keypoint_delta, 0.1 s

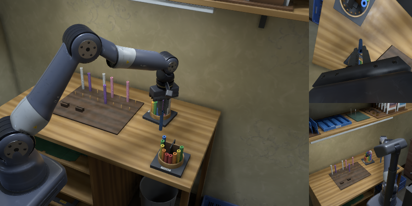R 67 671 956, -1 100 1, -90 0 -43, 13. Base. Camera 831, 3 55 83, 100 -5 0

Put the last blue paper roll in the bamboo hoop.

R541499468498499498507500500 B500500500
